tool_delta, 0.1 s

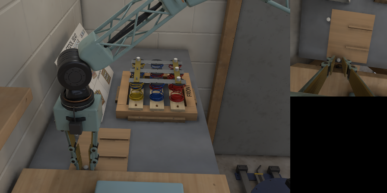R -174 687 652, -1 100 0, 100 1 -2, 30. Base. Camera 1575, 1 55 84, 100 -2 0

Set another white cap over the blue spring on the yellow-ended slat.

R500500500500500500470 B500500500
